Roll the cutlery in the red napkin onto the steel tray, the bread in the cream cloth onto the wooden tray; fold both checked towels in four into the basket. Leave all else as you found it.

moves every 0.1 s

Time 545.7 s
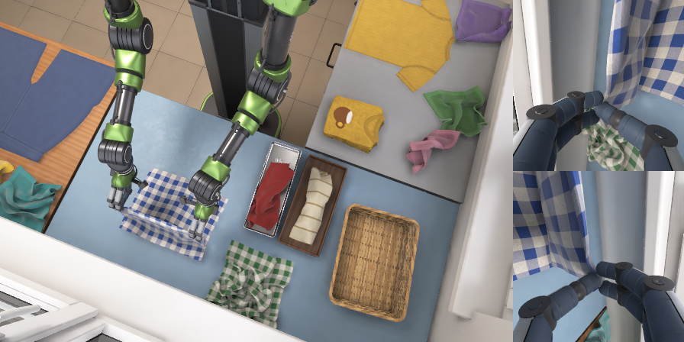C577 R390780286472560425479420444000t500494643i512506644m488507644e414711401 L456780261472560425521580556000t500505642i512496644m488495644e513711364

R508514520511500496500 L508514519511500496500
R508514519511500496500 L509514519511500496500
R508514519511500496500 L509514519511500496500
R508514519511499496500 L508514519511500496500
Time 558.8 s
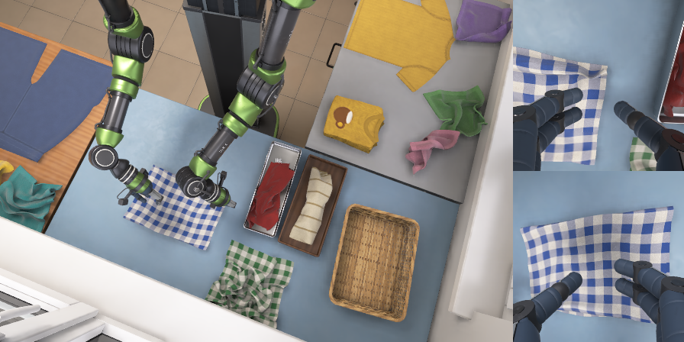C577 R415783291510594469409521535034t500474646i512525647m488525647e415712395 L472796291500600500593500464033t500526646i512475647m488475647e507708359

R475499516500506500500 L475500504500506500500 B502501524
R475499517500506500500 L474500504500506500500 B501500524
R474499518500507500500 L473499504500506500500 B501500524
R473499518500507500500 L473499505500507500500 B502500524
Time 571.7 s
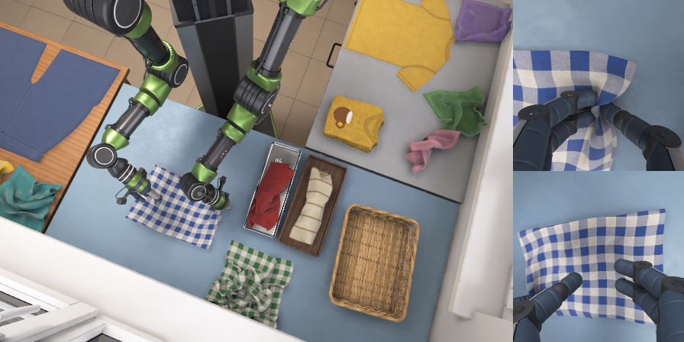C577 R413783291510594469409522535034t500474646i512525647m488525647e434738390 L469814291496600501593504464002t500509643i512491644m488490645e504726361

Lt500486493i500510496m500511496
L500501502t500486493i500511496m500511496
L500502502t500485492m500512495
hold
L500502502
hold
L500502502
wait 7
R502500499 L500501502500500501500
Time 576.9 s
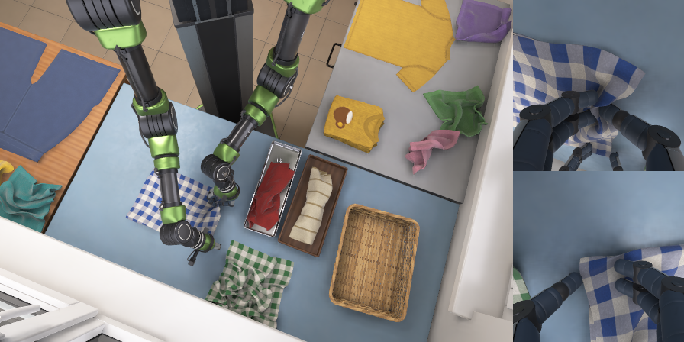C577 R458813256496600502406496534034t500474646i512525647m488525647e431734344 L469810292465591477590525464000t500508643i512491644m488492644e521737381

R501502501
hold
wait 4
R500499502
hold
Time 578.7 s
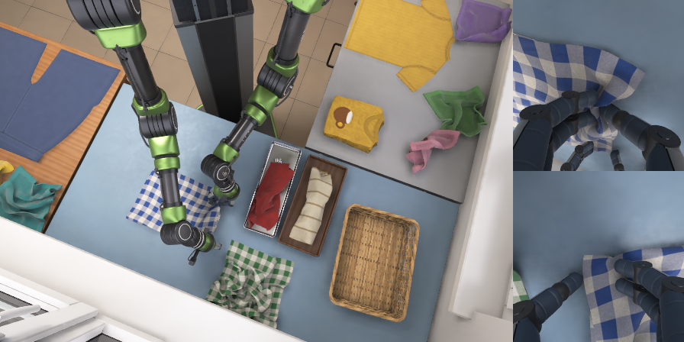C577 R458814256497600501406496534034t500474645i512525646m488525647e431734344 L469810292465591477590525464000t500508643i512491644m488492644e521737381

hold
Rt500502500i500499500m500498500
Rt500507498i500495499m500494498
R499502502t500512496i500491497m500490497
Rt500519493i500485495m500485495
Rt500516494i500486496m500487496
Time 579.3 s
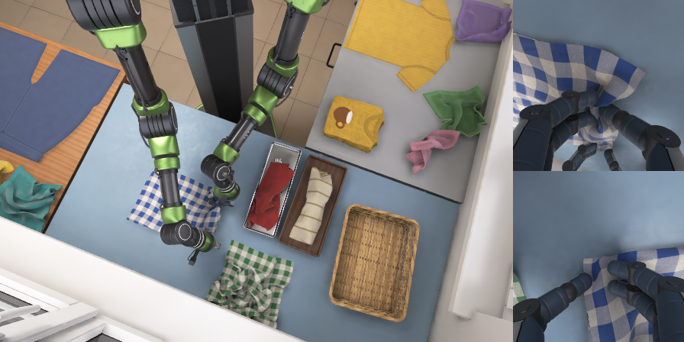C577 R458814257496600502406496534015t500485642i512518644m488517644e431734344 L469810292465591477590525464000t500508643i512491644m488492644e521737381

R499500501t500508498i500492499m500493499
R500500501t500499502i500499501m500499501
R500501501t500496503i500502502m500501502
Rt500495503i500503502m500503502
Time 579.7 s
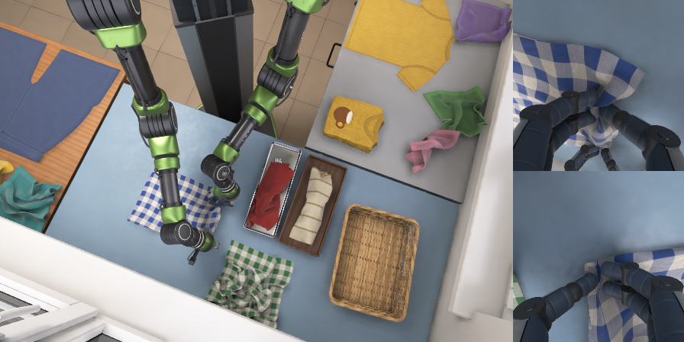C577 R458815257496600502406496534003t500490641i512511643m488511643e431734344 L469810292465591477590525464000t500508643i512491644m488492644e521737381

Rt500495503i500503502m500503502
R500502501i500504503
Rt500495502m500503502
Rt500495502i500504502m500504502
Rt500493502i500506502m500506502
R499502501t500491503i500508503m500508502
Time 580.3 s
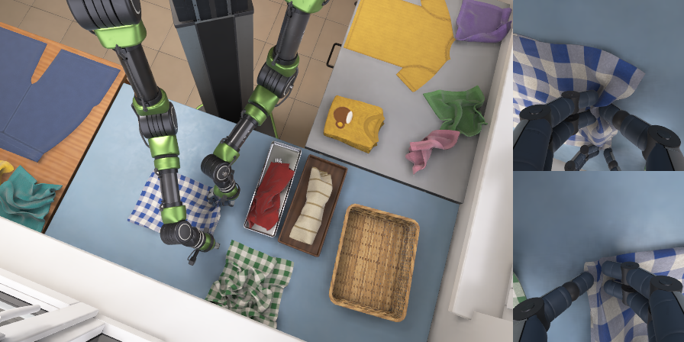C577 R458814256496600501406496534010t500486644i512512644m488513645e431734344 L469810292465591477590525464000t500508643i512491644m488492644e521737381

R499502502t500492502i500509502m500508502
R499502502t500492502i500510502m500509502
Rt500491502i500510502m500508501
R500502502t500491502i500509502
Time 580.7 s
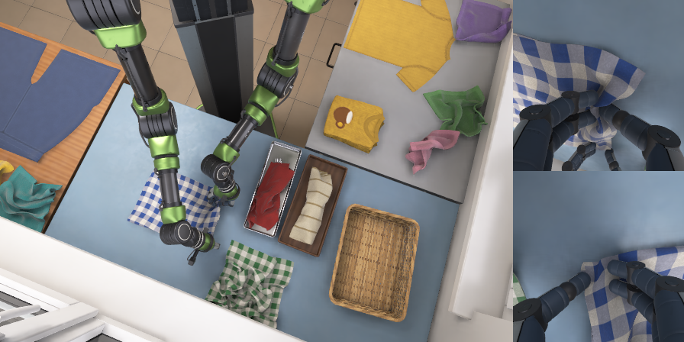C577 R458814256496600501406496534019t500482644i512519646m488519646e431734344 L469810292465591477590525464000t500508643i512491644m488492644e521737381

Rt500490502i500508502m500507501
Rt500499501i500501501m500500501
R500502502t500505499i500495499m500494499
Rt500513496i500489497m500488497
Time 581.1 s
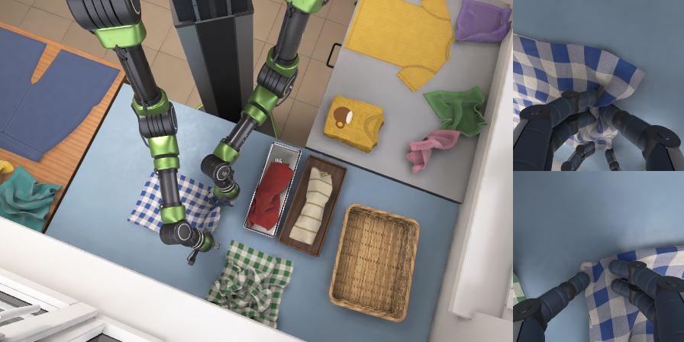C577 R458814256496600501406496534018t500483644i512518646m488519646e431734344 L469810292465591477590525464000t500508643i512491644m488492644e521737381

Rt500516493i500487495m500486495
Rt500514494i500488496m500488496
Rt500506498i500494499m500494499
R499500501t500500501i500499501m500499501
R500501501t500498502i500501502m500501502
Rt500497503i500502502
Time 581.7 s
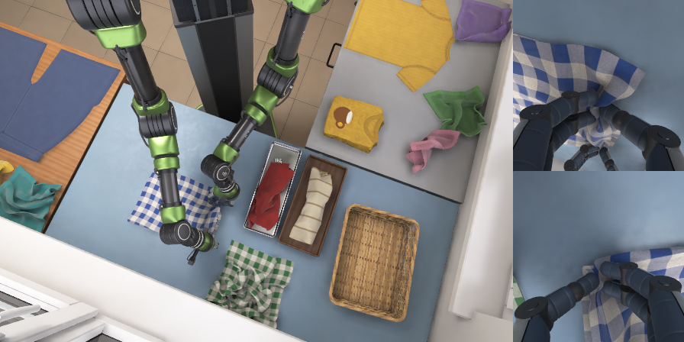C577 R457814257496600502406496534001t500492641i512510643m488510644e431734344 L469810292465591477590525464000t500508643i512491644m488492644e521737381

R500502501t500497503i500503502m500503502
Rt500497502
hold
R499502502t500496501
Rt500494502i500504502m500504502
Rt500492503i500505502m500505502
Rt500492503m500506502
Rt500492503i500506502m500506502
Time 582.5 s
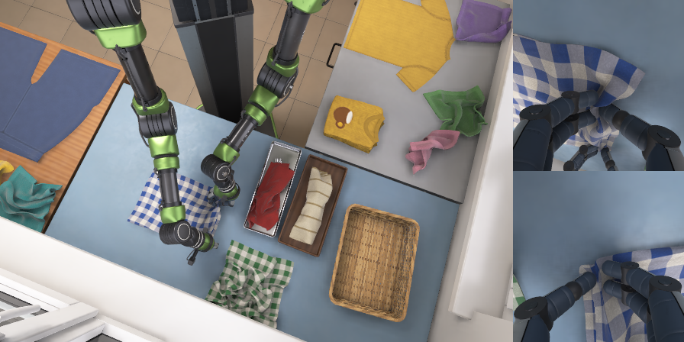C577 R457814257496600501406496534006t500489643i512512645m488512645e431734344 L469810292465591477590525464000t500508643i512491644m488492644e521737381

Rt500491503i500506502m500506502
R500502502i500504502m500504502
R499502502
Rt500499501i500499500m500499500
Rt500506498i500495498m500494498
R499502502t500512495i500490496m500490496
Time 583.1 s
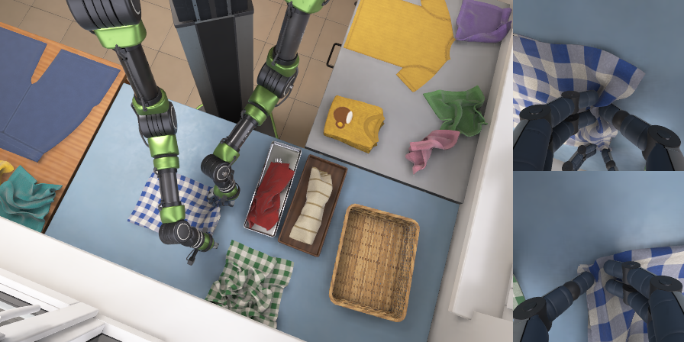C577 R457814257496600501406496534011t500487644i512514646m488514646e430734344 L469810292465591477590525464000t500508643i512491644m488492644e521737381

Rt500512495m500490496
Rt500513494i500489496m500489496
R499501502
Rm500491497
Rt500510496i500492497 L501499501
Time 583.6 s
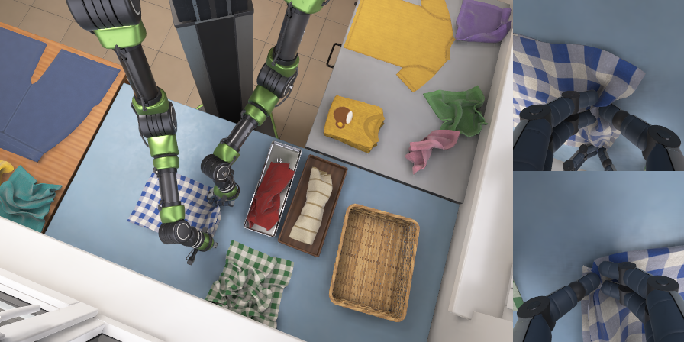C577 R457814257496600501406496534000t500493642i512509644m488509645e430734345 L469810292465591477590525464000t500508643i512492644m488492644e521737381

R500502501t500508497i500493498m500493498
Rt500507497i500494498
Rt500512494i500490496m500489496
Rt500513494
R499502502t500514493i500489496m500488495
hold
hold
R499501502t500514493i500489495
hold
R499502502
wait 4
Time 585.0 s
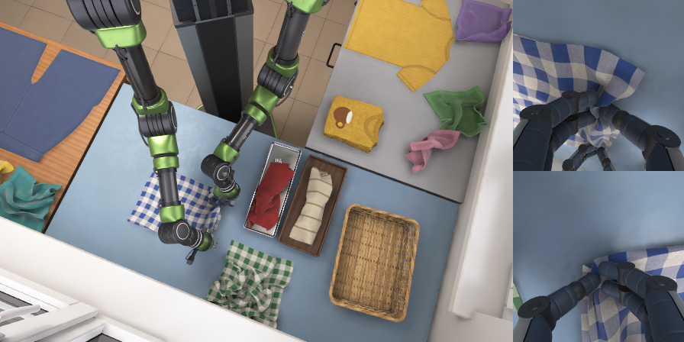C577 R456814257496600501406496534000t500493642i512508644m488509645e430734345 L469810292465591477590525464000t500508643i512492644m488492644e521737381

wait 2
R498500502 L500498501
R497496502500502499500 L500495501499501500500
R496490503500504499500 L501491501498502499500
R494484504500506498500 L502486501498503498500
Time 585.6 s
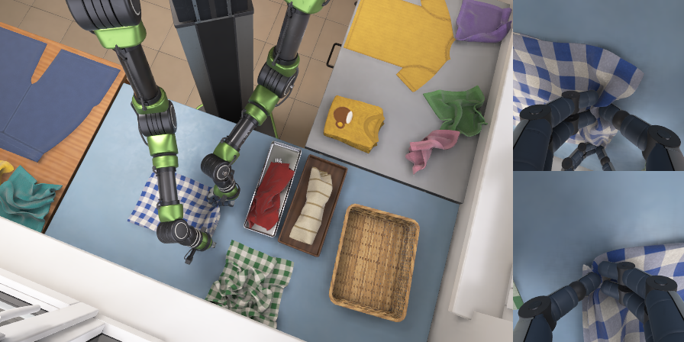C577 R455813257497600502407497536000t500494642i512508644m488509645e430735346 L469809292465591476589525463000t500508643i512492644m488492644e521737381

R493477504500508498500 L503482501497504498500
R491472505500509498500m500488495 L503478501496505497500
R491469505501510498500 L503477501496506497500
R490469505501510498500 L503476500495506497500
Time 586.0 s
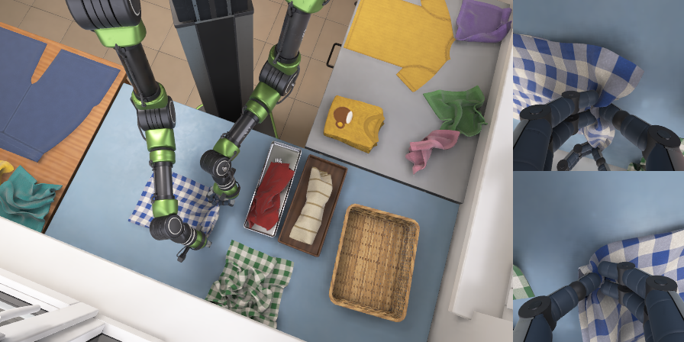C577 R453805259500600502411499545000t500494642i512508644m488508645e429736350 L470802292466591475588520457000t500508643i512492644m488492644e522737383

R491468505500510498500 L503475500495506497500
R491468505500510497500 L503473500495507496500
R492467506499509496500 L504471500495507494500
R493465506497509494500i500489495 L504468500494508492500
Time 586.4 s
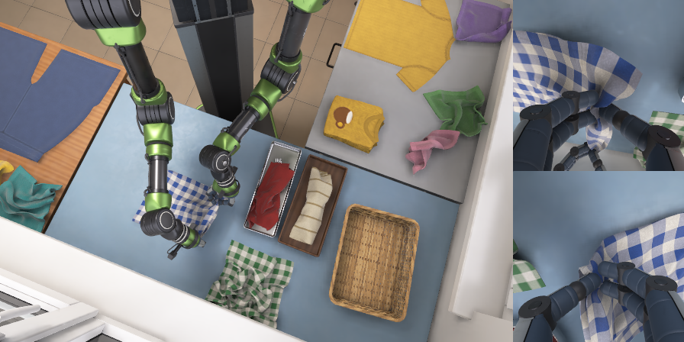C577 R450795260504600502416502554000t500494642i512508644m488508645e428737354 L471794291469591472585514450000t500508643i512492644m488492644e524738386

R494464506496508493500 L504465500493508490500
R495463506495508493500 L504463500492509488500
R496463506495508493500 L504463500492509487500
R496463506495508492500 L504463500492509487500
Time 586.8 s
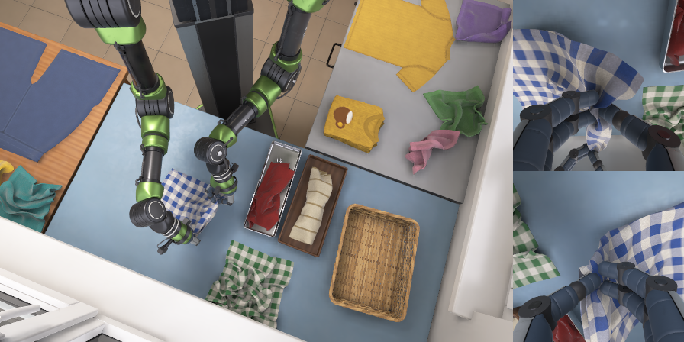C577 R449785261510599496421510560000t500494642i512508644m488508645e426738360 L472784291476592468582501442000t500508643i512492644m488492644e524738387

R496463506495508492500 L504463499493509487500
R496462506495508492500 L504462500493509488500
R496462506495508492500 L504462499492509488500
R497462507495507492500 L504462500492508488500
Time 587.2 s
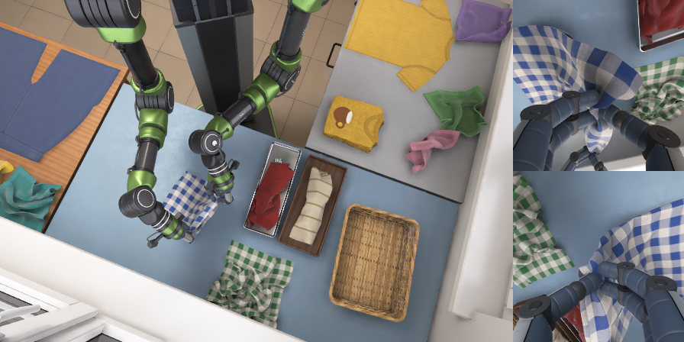C577 R447772263519597489428522566000t500494642i512508644m488508645e426739365 L473771290486591462573483434000t500508643i512492644m488492644e523738387

R498462506494507492500 L505463500492508487500
R498463505494506492500 L505463499493507488500
R501464504494505492500 L506463499493505488500
R503464502494504492500 L507463498494503489500
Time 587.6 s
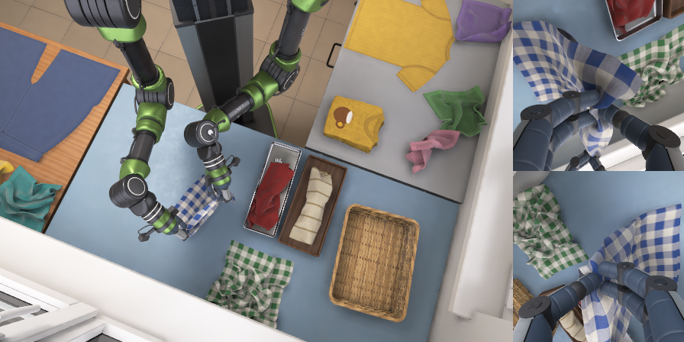C577 R447760264527595481435532569000t500494642i512508644m488508645e426739368 L475760289495589456565469431000t500508643i512492644m488492644e523738387

R505464501494502492500 L508463498494501489500
R507464500493501492500 L509464498494500489500
R508464499493501492500 L509464498494499490500
R509464499492500492500 L509464498494499490500
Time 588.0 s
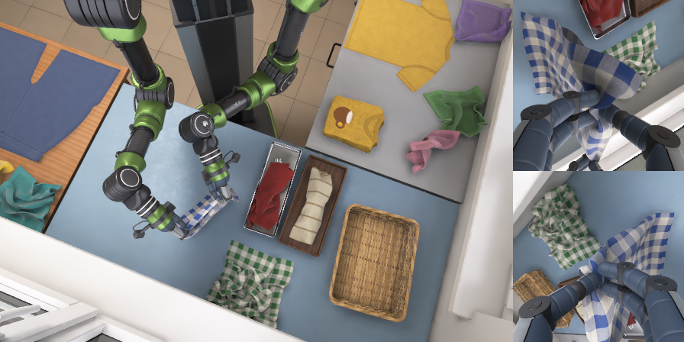C577 R449749263534590474439542567000t500494642i512508644m488508645e426739369 L478748288505586450561458433000t500508643i512493644m488492644e521738386

R509464499493500491500 L509464498494499490500
R509464499493500491500 L509464498494499490500
R509463499493501492500 L509463497494498490500
R509464499492501492500t500514493 L510464497495498490500
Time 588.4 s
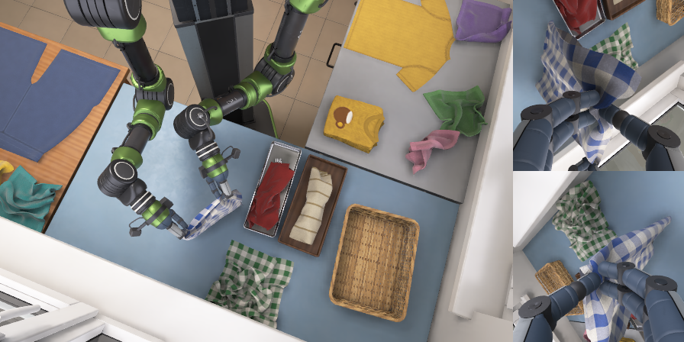C577 R452738262542585467444553564000t500494642i512508644m488508645e425739369 L481737287515582445557447437000t500508643i512493644m488492644e518737384

R509464499492500492500 L510464498495498489500
R508464499492500492500 L510464498495499489500
R508464499493500492500i500488495 L510464498494499489500
R509464499493500492500 L509465498494499490500
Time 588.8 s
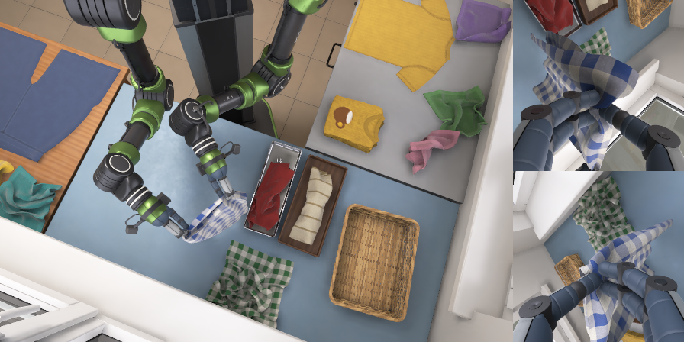C577 R455726261549578460449562559000t500494642i512508645m488508645e425739368 L484726286525577441551437441000t500508643i512493644m488492644e515736382

R509466499493500492500 L509467498494499491500
R508470500494500493500m500488495 L508470498495499492500
R506477501495500494500 L507477499496499493500
R504484501 L505483500
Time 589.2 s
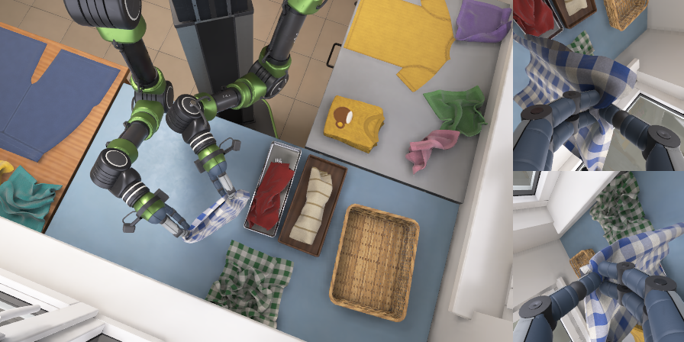C577 R457718261554571456454569555000t500494642i512508645m488508645e425739366 L486717285532571438546430445000t500508643i512493644m488492644e513735380

R503490501
R502495501499500499500
hold
hold
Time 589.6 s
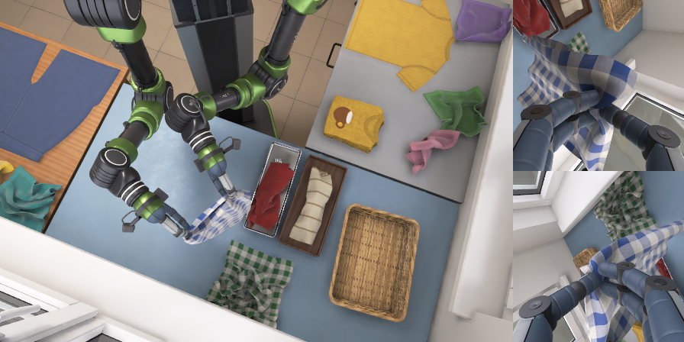C577 R457716261555570455455571555000t500494642i512508645m488507645e425739366 L486715284533570437545430445000t500508643i512493644m488492644e513735379

L501499501
hold
hold
hold
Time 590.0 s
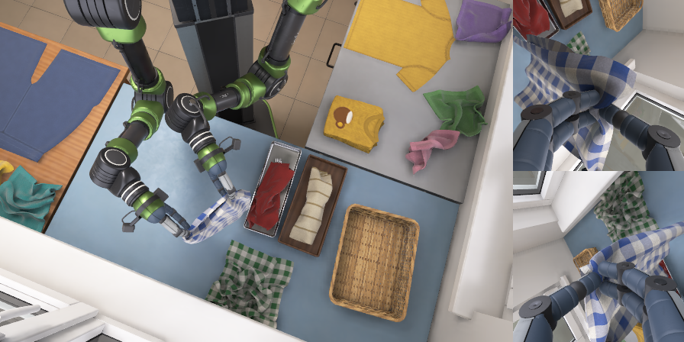C577 R457716261555570455455571555000t500494642i512508645m488507645e425739366 L486715284533570437545430445000t500508643i512493644m488492644e513735379

hold
hold
hold
hold
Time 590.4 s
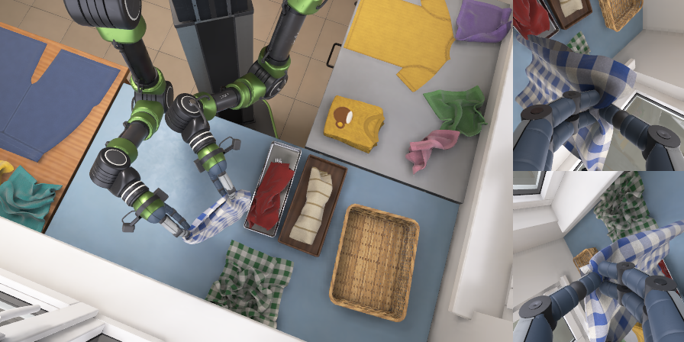C577 R457716261555570455455571555000t500494642i512508645m488507645e425739366 L486715284533570437545430445000t500508643i512493644m488492644e513735379

hold
hold
hold
B500500504
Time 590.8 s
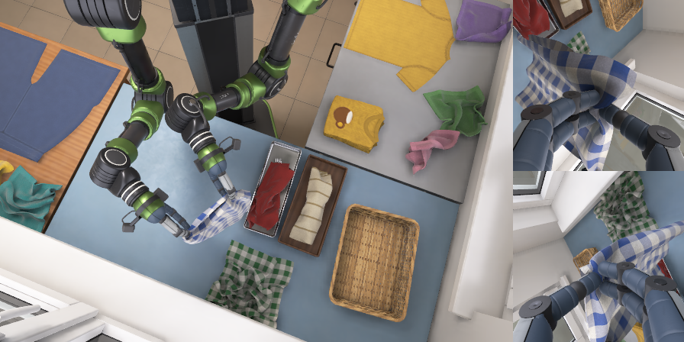C577 R457716261555570455455571555000t500494642i512508645m488507645e425739366 L487715284533570437545430445000t500508643i512493644m488492644e513735379

B502501514
B503503528
B504504541
B505506553
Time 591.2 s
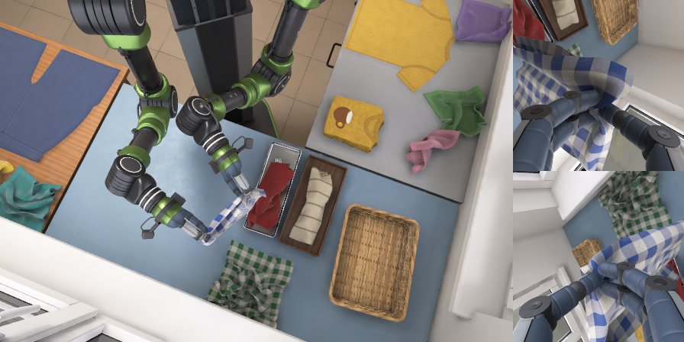C577 R472716259560570460450571550000t500494642i512508645m488508645e430739361 L499715285539570441550429450000t500508643i512493644m488492644e516735381

B507507563
B508507570
B508507574
B507508575
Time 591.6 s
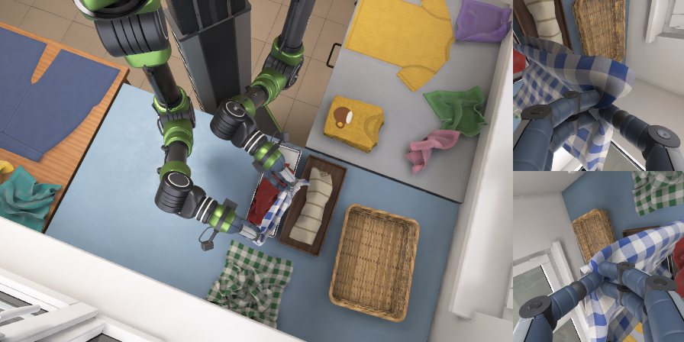C577 R508716259566570474441571539000t500494642i512508645m488508645e443739351 L529715290551570450559430461000t500508642i512493644m488492644e524735388

Lt500486493 B507508574
B507507570
B507506563
B506505553
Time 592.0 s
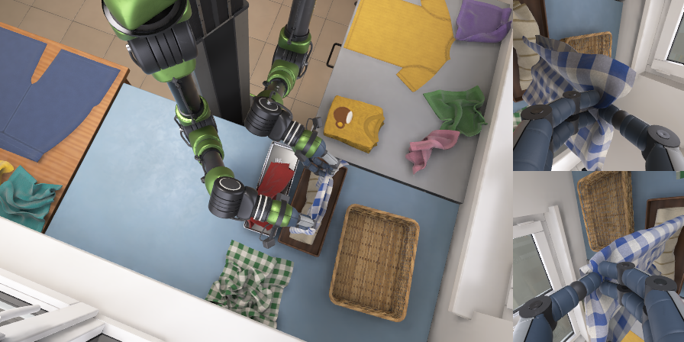C577 R537716265570570486435571527000t500494642i512508645m488508645e459739343 L552715300559570460565430472000t500507642i512493644m488492644e530735396

B504504542
B503503529
B501501515
hold
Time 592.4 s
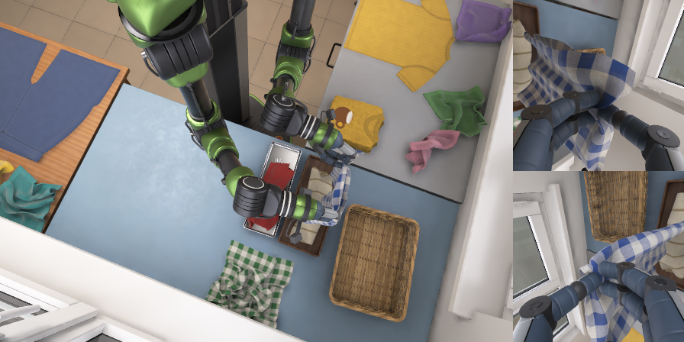C577 R552716271571570493432571521000t500494642i512508645m488508645e467739341 L563715307562570466568430479000t500507642i512493644m488492644e533735400

hold
hold
hold
hold
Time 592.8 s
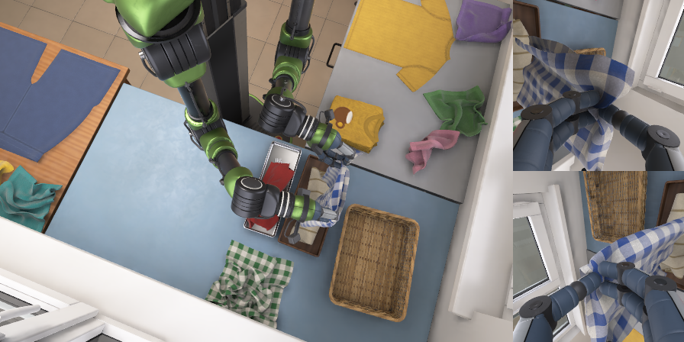C577 R551716270571570493433571521000t500494642i512508645m488508645e467739341 L562715306562570466568429479000t500507642i512493644m488492644e533735400

hold
hold
hold
hold
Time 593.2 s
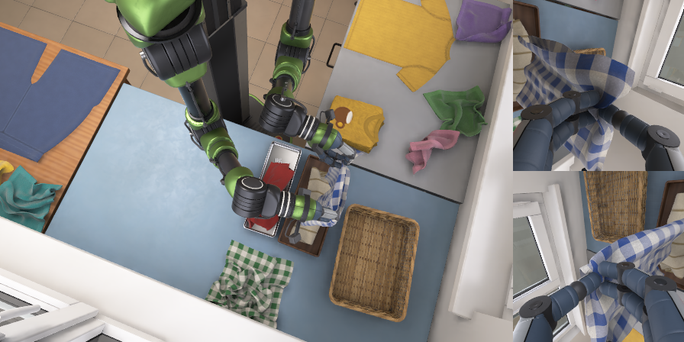C577 R551716270571570493433571521000t500494642i512508645m488508645e467739341 L563715306562570466568430479000t500507642i512493644m488492644e533735400

hold
hold
hold
hold
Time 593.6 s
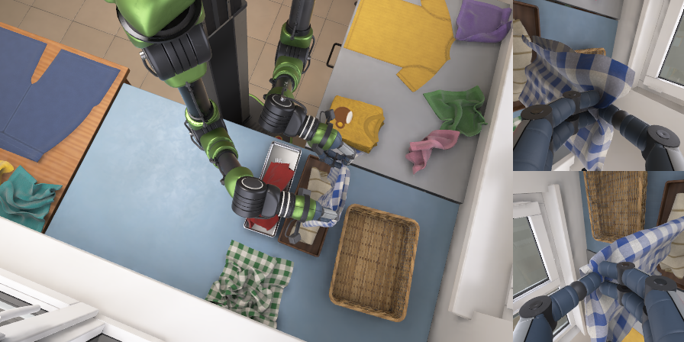C577 R551716270571570493433571521000t500494642i512508645m488508645e467739341 L563715306562570466568430479000t500507642i512493644m488492644e533735400

hold
hold
hold
hold
